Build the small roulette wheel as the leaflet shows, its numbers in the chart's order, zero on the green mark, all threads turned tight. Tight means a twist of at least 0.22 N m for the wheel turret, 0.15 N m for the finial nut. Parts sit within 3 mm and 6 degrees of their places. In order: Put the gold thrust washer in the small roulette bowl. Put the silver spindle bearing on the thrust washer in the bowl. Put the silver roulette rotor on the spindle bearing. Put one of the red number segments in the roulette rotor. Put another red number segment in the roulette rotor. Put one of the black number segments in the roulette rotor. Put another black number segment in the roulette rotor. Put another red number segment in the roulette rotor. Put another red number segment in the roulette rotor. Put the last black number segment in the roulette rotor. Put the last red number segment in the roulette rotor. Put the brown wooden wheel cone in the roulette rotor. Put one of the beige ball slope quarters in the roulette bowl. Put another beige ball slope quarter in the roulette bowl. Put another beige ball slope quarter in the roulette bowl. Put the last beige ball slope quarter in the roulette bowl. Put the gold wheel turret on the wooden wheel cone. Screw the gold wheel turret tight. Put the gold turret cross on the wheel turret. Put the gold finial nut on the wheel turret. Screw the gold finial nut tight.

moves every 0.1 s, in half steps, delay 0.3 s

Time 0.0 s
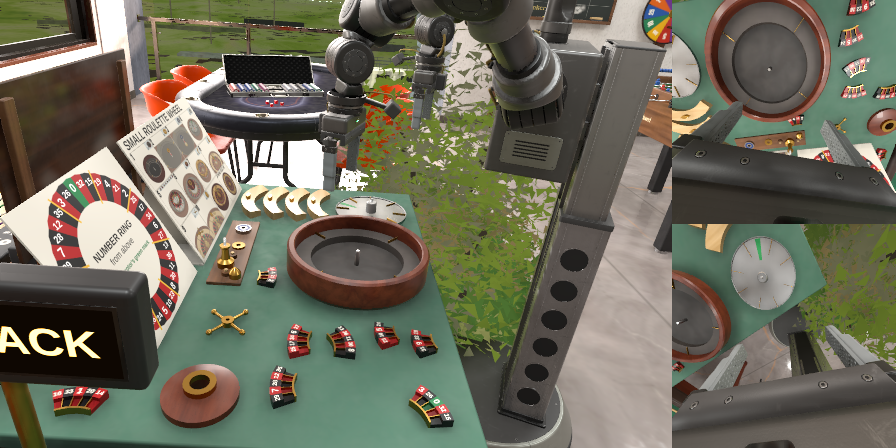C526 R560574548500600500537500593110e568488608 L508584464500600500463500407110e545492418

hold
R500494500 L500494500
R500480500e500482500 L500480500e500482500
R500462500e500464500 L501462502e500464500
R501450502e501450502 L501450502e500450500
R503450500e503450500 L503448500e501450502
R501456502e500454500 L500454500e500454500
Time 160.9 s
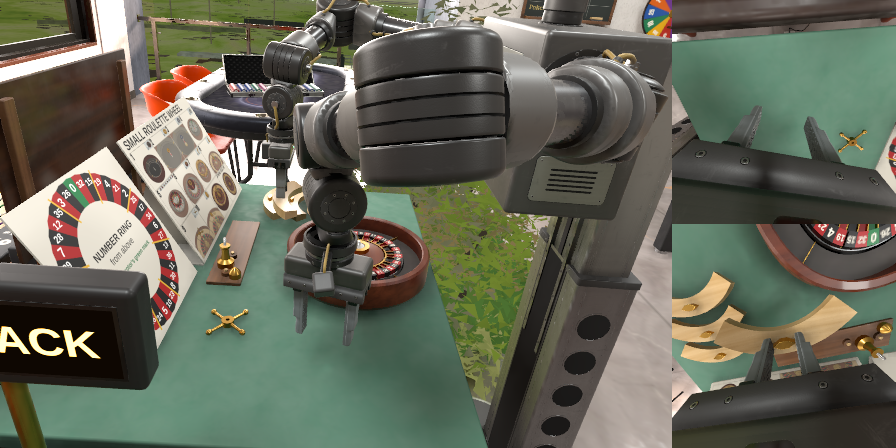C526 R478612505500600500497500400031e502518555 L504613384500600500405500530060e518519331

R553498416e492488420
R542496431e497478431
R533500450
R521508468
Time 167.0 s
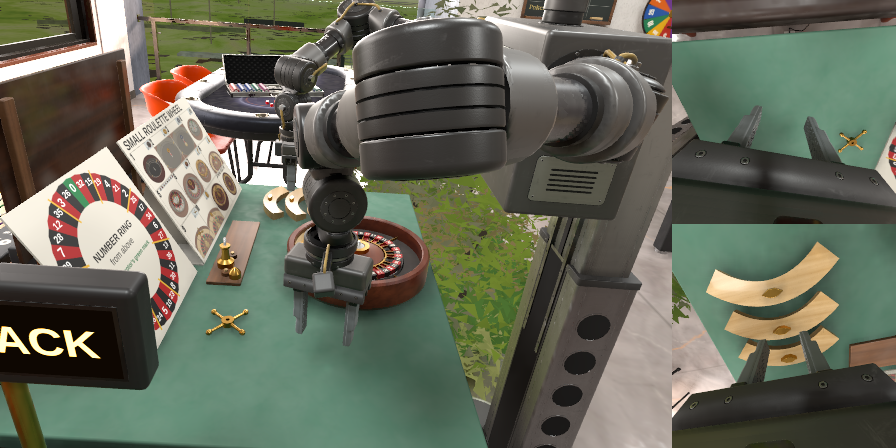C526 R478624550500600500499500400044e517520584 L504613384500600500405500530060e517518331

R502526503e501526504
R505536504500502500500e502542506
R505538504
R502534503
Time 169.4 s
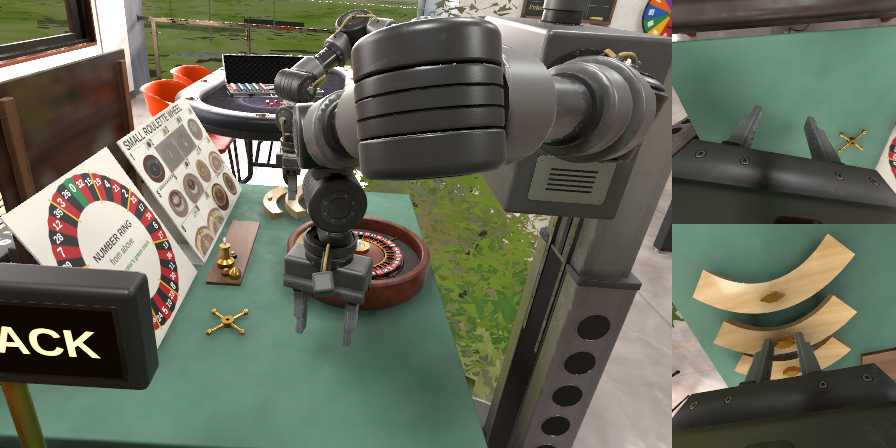C526 R479631551500600500498500400031e517528584 L504613384500600500405500530060e517518331

R515440480500516500500
R528460463500530500500
R540480447500544500500e492488486
R553492426499558498500
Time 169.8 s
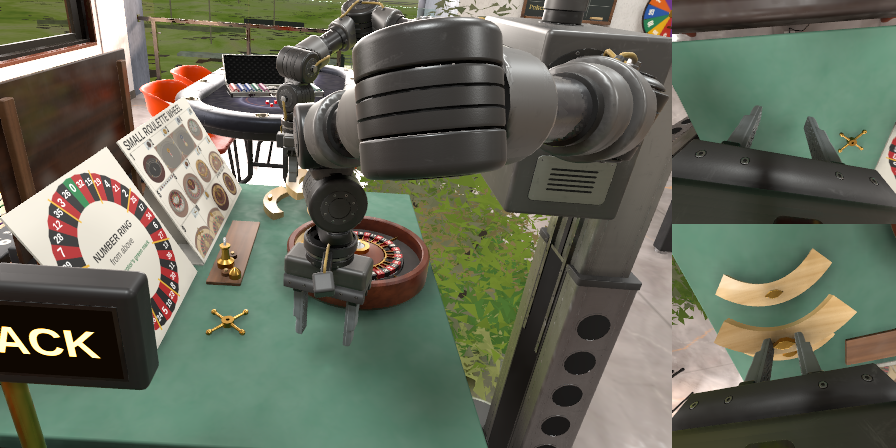C526 R480617550499600500496500400031e519520586 L504613384500600500405500530060e517518331

R565494409499570498500
R574494398499578498500
R580494391500584500500
R579496394500586500500e452500426
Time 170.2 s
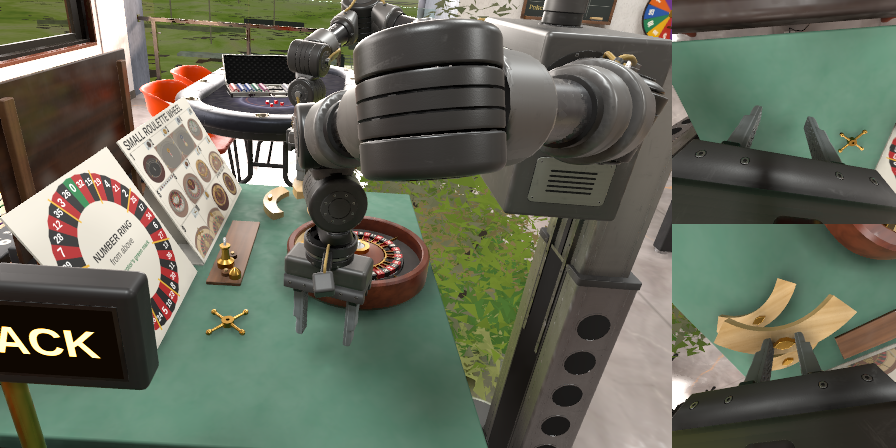C526 R488613538500600500464500407031e519517585 L504613384500600500405500530060e517518331

R580496391499588498500e449498408
R574494398499582498500e452484394
R569496407499576498500e458474390
R557496422499564498500e469476402
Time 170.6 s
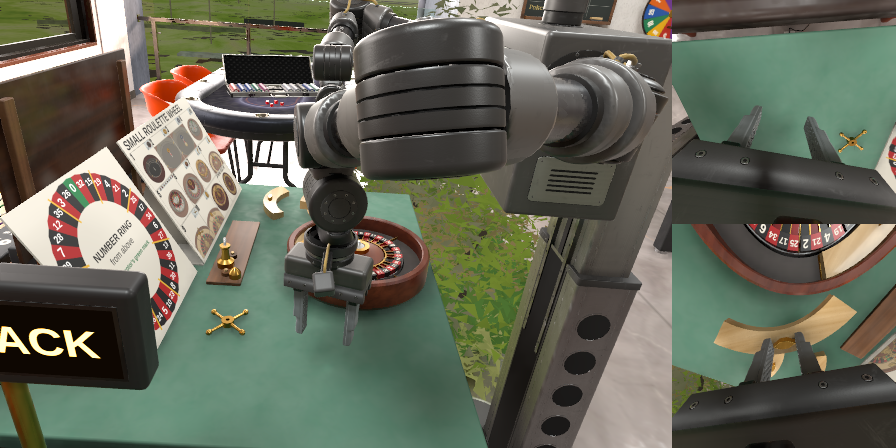C526 R504612517499600500420499440031e511518574 L504613384500600500405500530060e517518331

R548496436499552498500
R535500453499538498500
R522508472500526500500
R511514485500514500500
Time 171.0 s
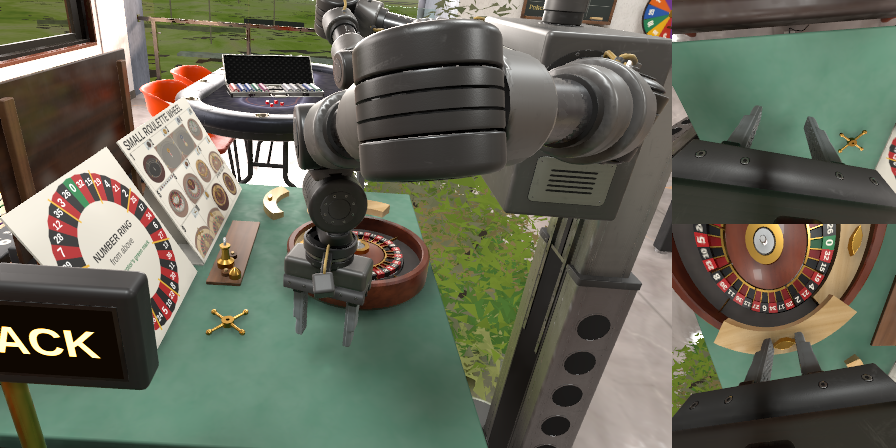C526 R516611499500600500401500485031e502515553 L504613384500600500405500530060e517518332

R505514494500506500500
R502510499
hold
hold
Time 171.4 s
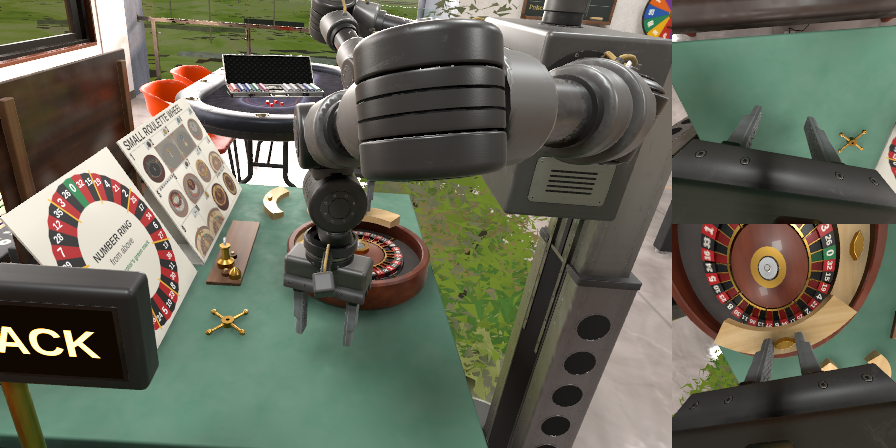C526 R521613494500600500400500500031e500516544 L504613384500600500405500530060e517518331

hold
R499504506
R500510514
R501518526500502500500
R502524533
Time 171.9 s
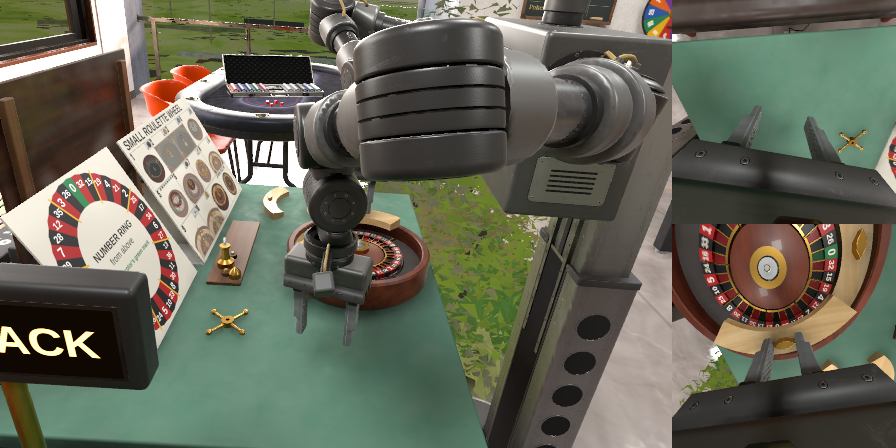C526 R521614494500600500400500501031e499517543 L504613384500600500405500530060e517518331

R501526529
R501526519
R500524507
R501522502
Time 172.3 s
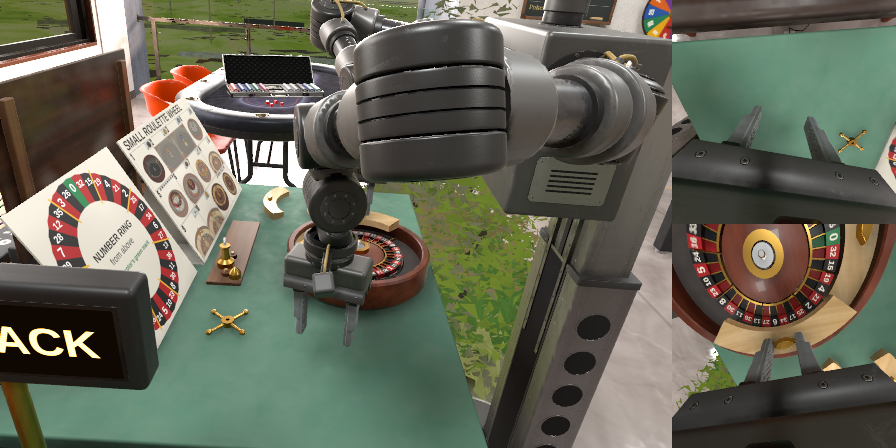C526 R521617498500600500400500502031e500520548 L504613384500600500405500530060e518518331

R500520500
R501518502
R500512500
R500508500
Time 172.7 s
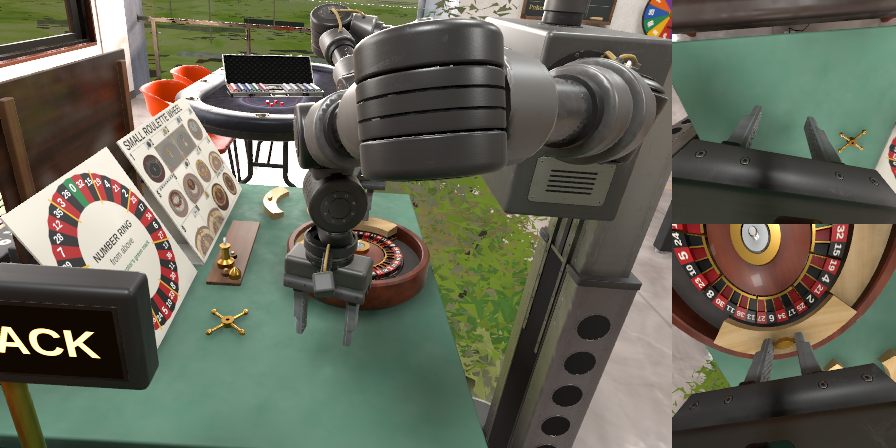C526 R521622500500600500400500502031e500525550 L504613384500600500405500530060e518518331

hold
R500502500
hold
hold
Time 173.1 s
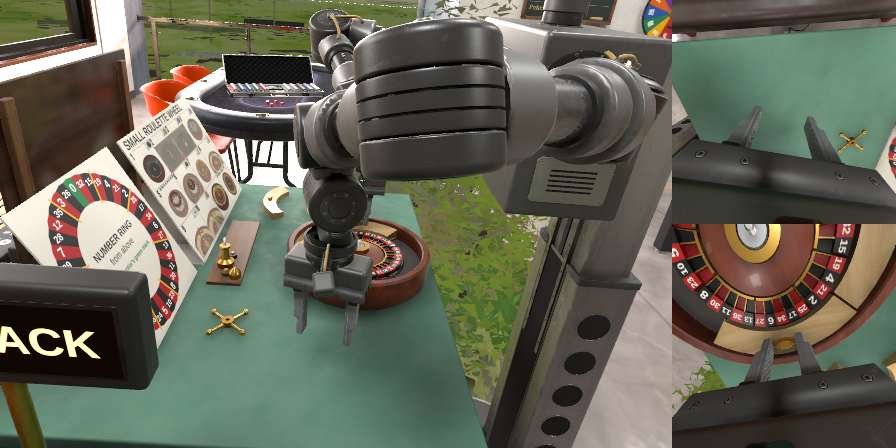C526 R521625501500600500400500502031e500528550 L504613384500600500405500530060e517518331

R500500500500500500513
hold
hold
hold
hold
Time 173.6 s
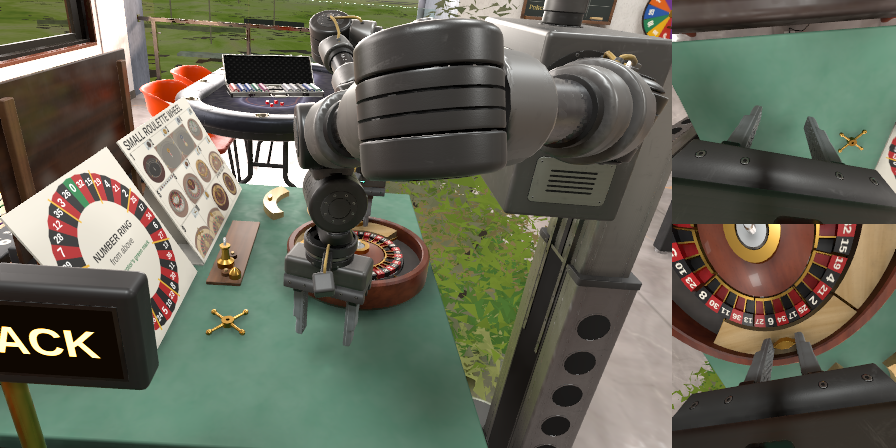C526 R521625501500600500400500502032e500528550 L504613384500600500405500530060e517518331

hold
R500492500
R500482500
R501472502
R496466505500504500500
R483468514500514500500
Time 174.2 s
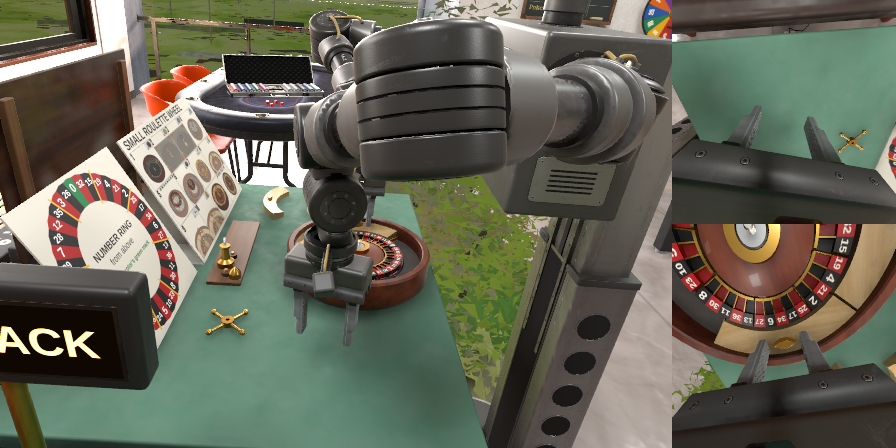C526 R521625500500600500400500502044e500528550 L504613384500600500405500530060e517518331

R467474529500528500500
R445484547500544500500e524476564
R428492561500556500500e530484577
R415500573500566500500e535492583
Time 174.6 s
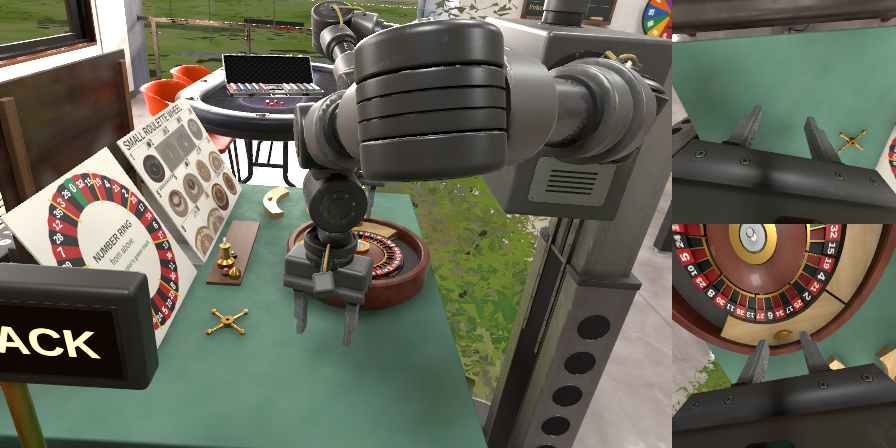C526 R520619502500600500400500505044e501522552 L504613384500600500405500530060e517518331

R406506582500574500500e536502578
R398508588500580500500e534506564
R398510588500582500500e529510555
R400510586501580502500e521514537
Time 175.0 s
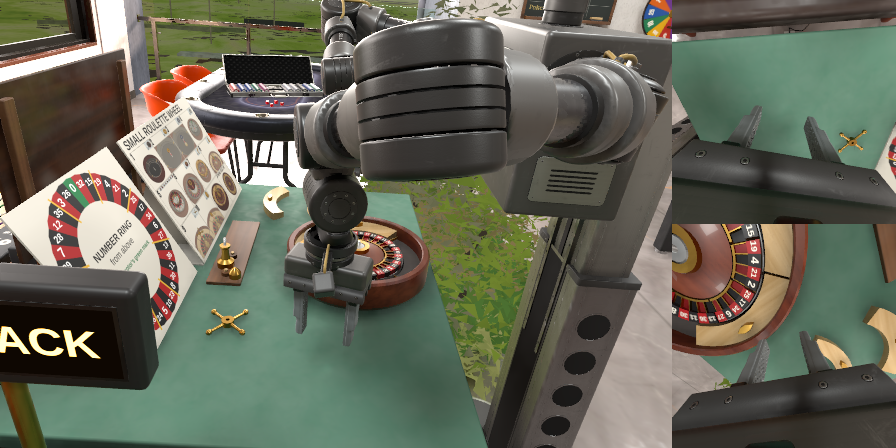C526 R507617513500600500408500539044e506519566 L504613384500600500405500530060e517518331

R400508586501580502500e513512522
R406508582501574502500
R415508570501566502500
R432508556501554502500
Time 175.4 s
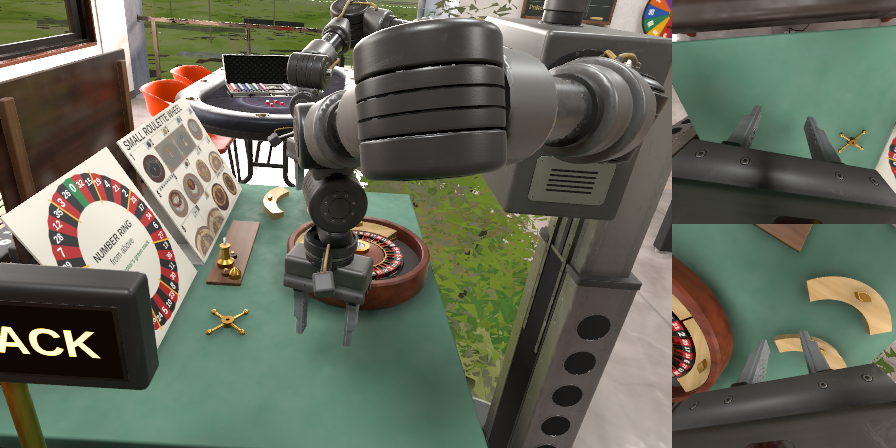C526 R487619530501600500443501582044e512521577 L504613384500600500405500530060e517518331

R445506544501542502500
R465510530501528502500
R478514518501518502500
R489516508
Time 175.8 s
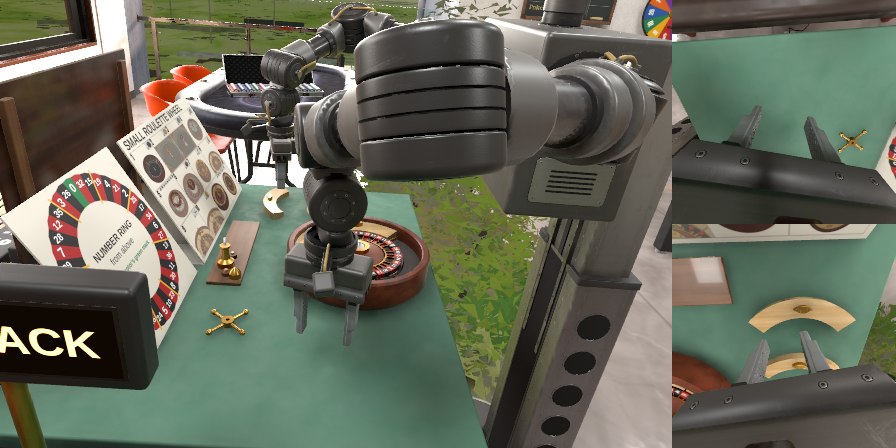C526 R471620543501600500481500598044e513524578 L504613384500600500405500530060e518518331

R495514503
R500508500500500500500
hold
hold
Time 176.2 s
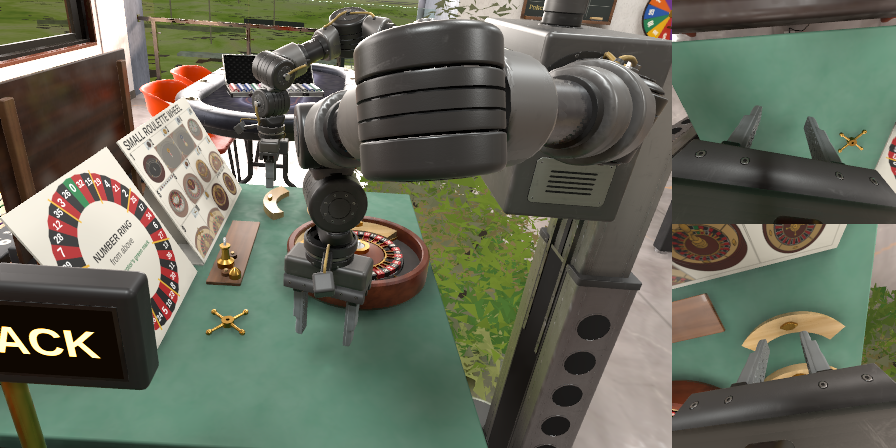C526 R465622549500600500500500600044e512527577 L504613384500600500405500530060e518518331

hold
R501504502
R500512503
R499526508500502500500
R500536510500504500500
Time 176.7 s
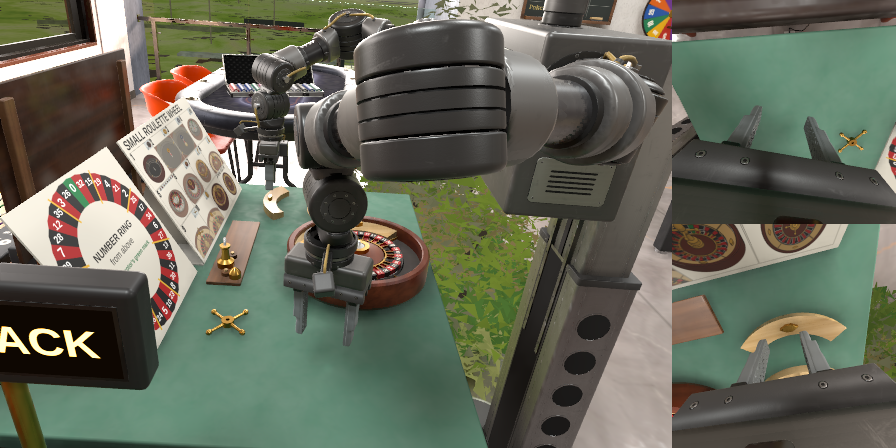C526 R464624549500600500500500600044e512528577 L504613384500600500405500530060e518518331

R501538509
R499534506
R500526503
R501516502e499502496
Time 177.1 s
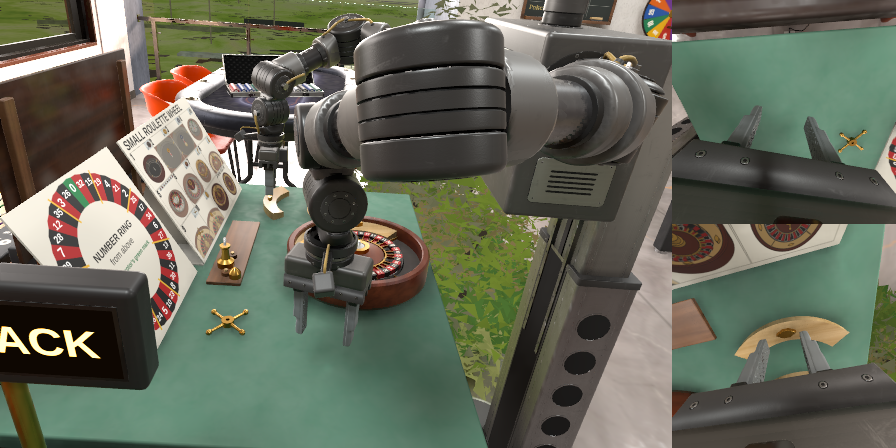C526 R464628550500600500502500600044e512530576 L504613384500600500405500530060e518518331

Re499500498
R500502500
hold
R500500500
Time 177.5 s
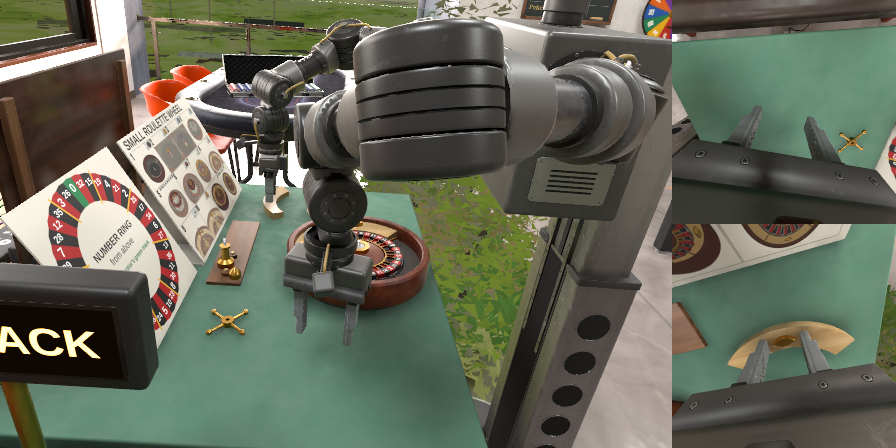C526 R464634551500600500502500600044e511534576 L504613384500600500405500530060e518518331

hold
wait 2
R500498500
L500500500
hold
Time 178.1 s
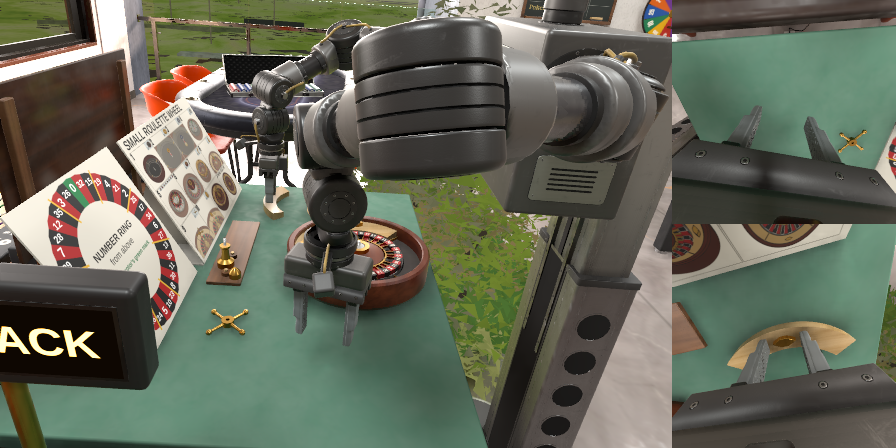C526 R464634551500600500502500600044e511534576 L504613384500600500405500530060e517518331

hold
R501500502500500500460
R501500502500500500460
R500500500500500500460
hold
R502500499500500500469
hold
R500496500
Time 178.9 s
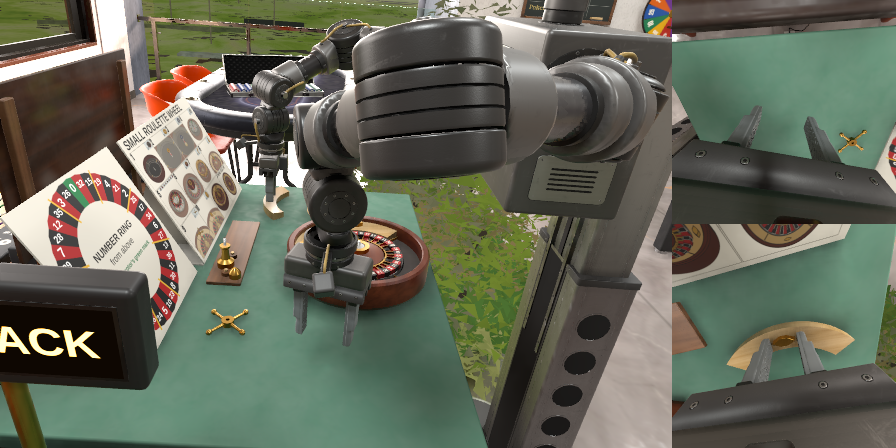C526 R464634551500600500502500600035e511534576 L504613384500600500405500530060e517518331

R500488500
R502472499500498500500
R507456495500494500500
R516440484500484500500
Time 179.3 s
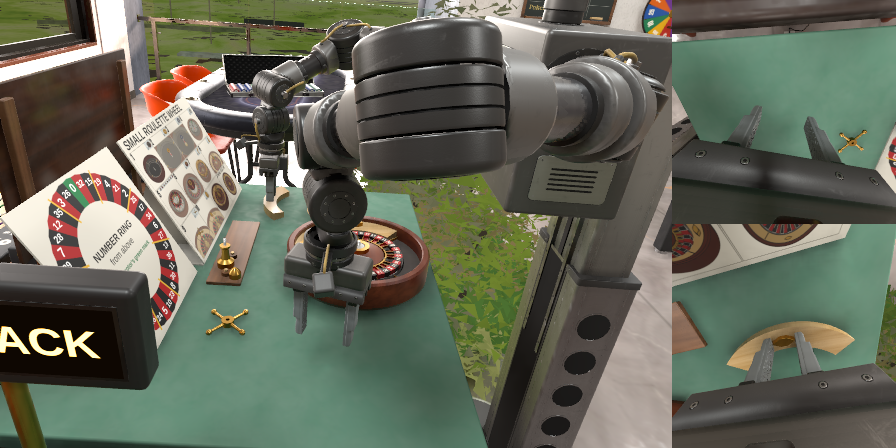C526 R464633551500600500502500600031e511534576 L504613384500600500405500530060e517518331

R528428470500468500500e510444515
R547426452500448500500e511440512
R567434435500426500500e508440501
R581450420500408500500
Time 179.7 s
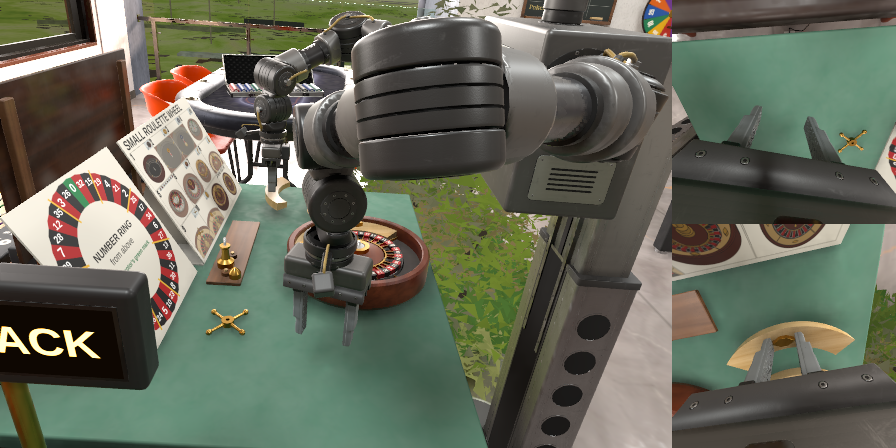C526 R466624549500600500495500600031e512529578 L504613384500600500405500530060e517518331

R588468413500400497500
R591480408500396497500
R591492408500396497500
R591496408499396498500e472484447
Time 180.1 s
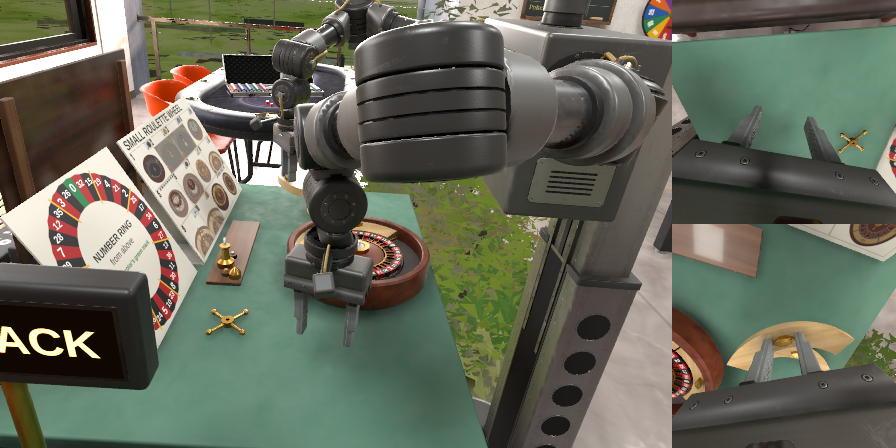C526 R479613536499600500445499584031e514518579 L504613384500600500405500530060e518518331

R591498408499396498500e467486433
R593500407500394500500e462490419
R593502407500396500500e461498407
R591500408499396498500e464498391
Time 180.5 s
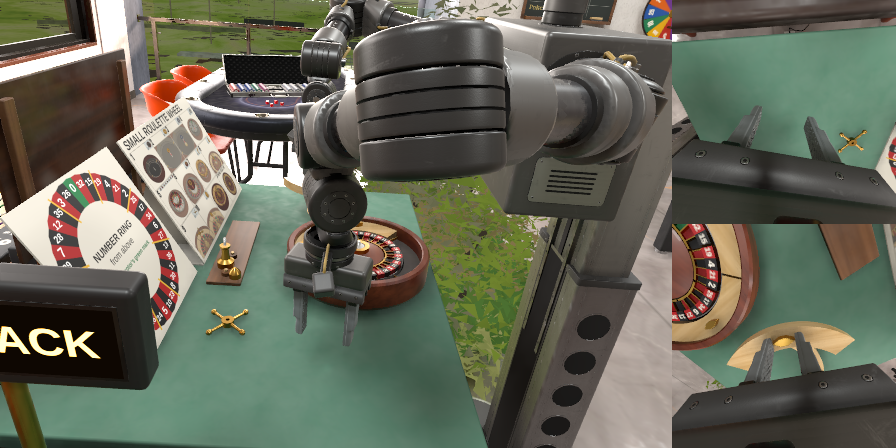C526 R497611518500600500404500528031e510514572 L504613384500600500405500530060e518518331

R591498408500396497500
R590498409502396499500
R590500409500396500500
R586500414499402498500
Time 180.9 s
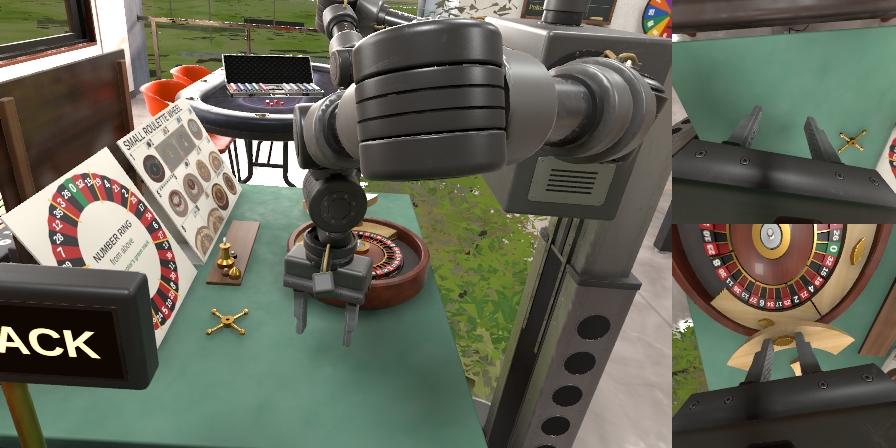C526 R515611500500600500409500458031e503512554 L504613384500600500405500530060e517518331

R577498423499412498500
R565498436500428500500
R553500447500440500500e512500403
R540504459500456500500
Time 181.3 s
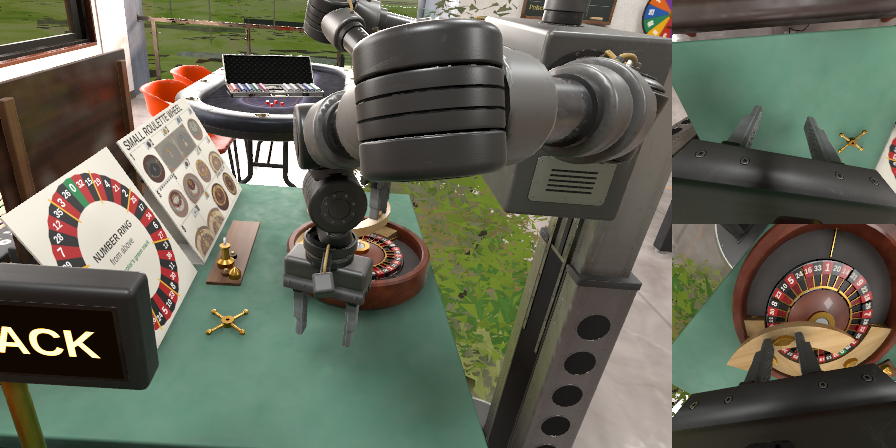C526 R532611482500600500458500409031e498514526 L504613384500600500405500530060e517518332

R526510474500470500500
R515514487499484498500
R505514497
R500510500
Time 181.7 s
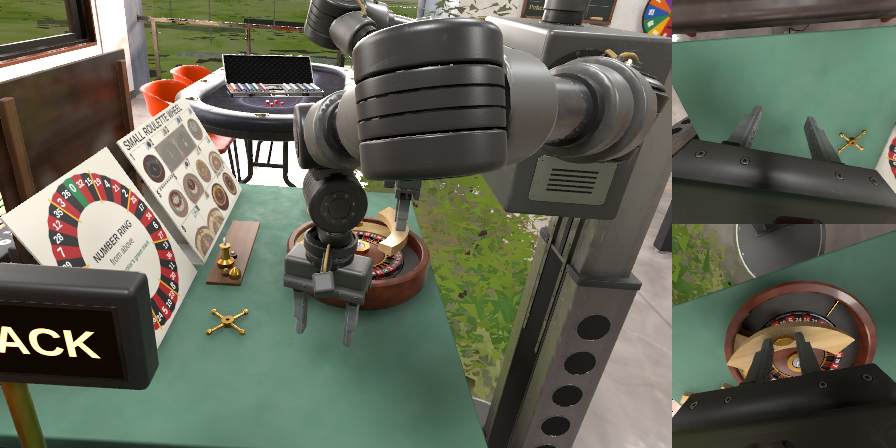C526 R542611472500600500495500400031e500514507 L504613384500600500405500530060e517518332

hold
hold
hold
R507504500
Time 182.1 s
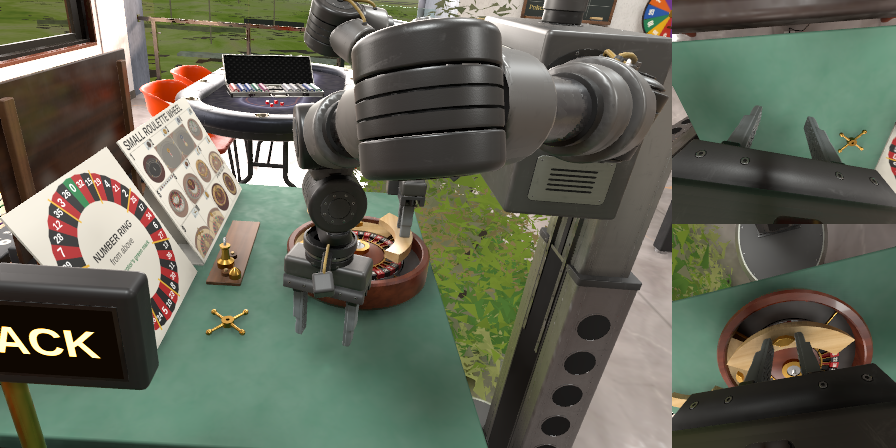C526 R543614471500600500500500400031e500517504 L504613384500600500405500530060e517518331

R513510501
R524518500501502502500
R530524498501504502500
R528528497
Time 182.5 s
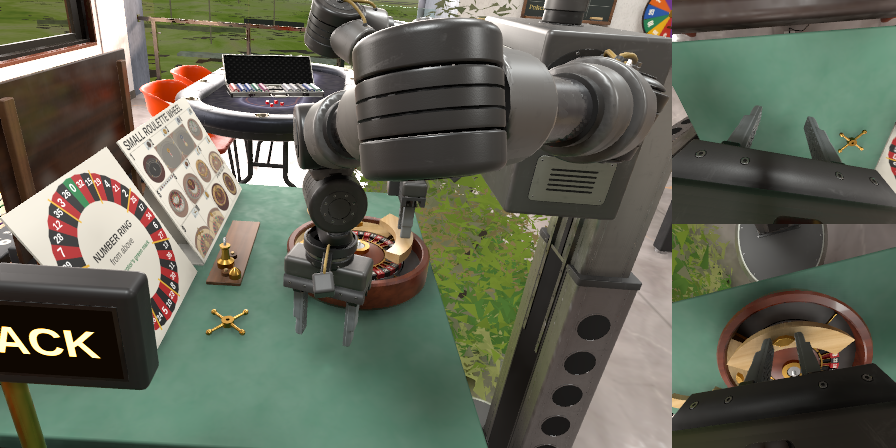C526 R544614471500600500499500400031e500518504 L504613384500600500405500530060e517518331

R516526498
R506524501
R503522500
R501520502
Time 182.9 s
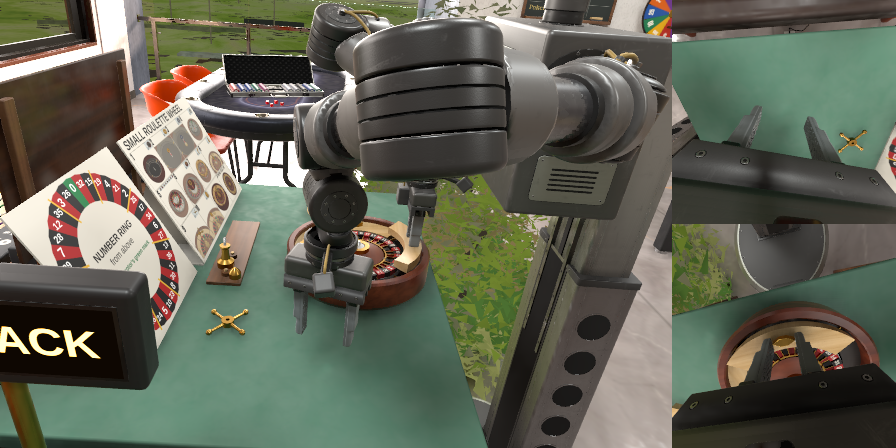C526 R549619471500600501498501400031e502523497 L504613384500600500405500530060e517518331

R500516500
R500512500
R500510500
hold
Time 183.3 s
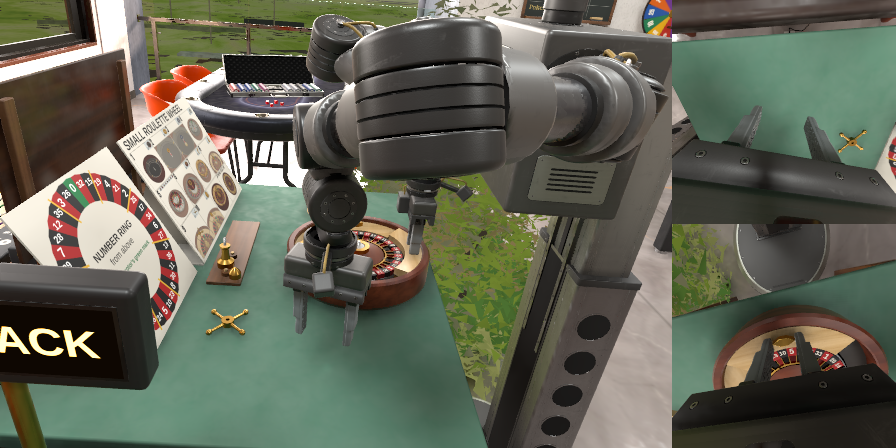C526 R550624471500600500498500400031e502528496 L504613384500600500405500530060e517518331

hold
hold
R500500500500500500513
hold
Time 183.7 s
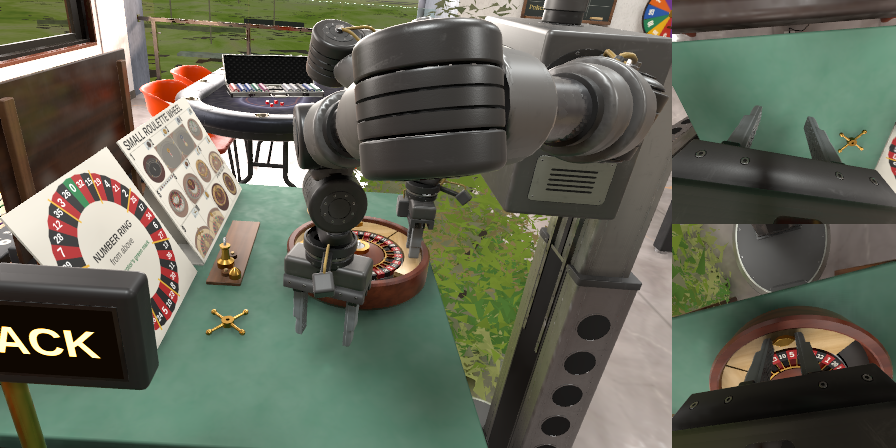C526 R550625471500600500498500400031e502530496 L504613384500600500405500530060e517518331

hold
hold
hold
hold
R500492500
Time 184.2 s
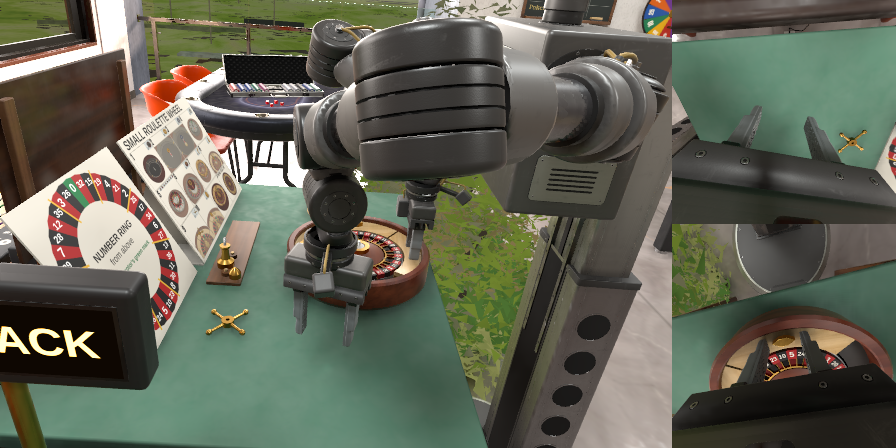C526 R549625471500600500498500400044e502530496 L504613384500600500405500530060e517518331

R501484502
R501472502
R498466504
R487466517
R477474533
R463482556
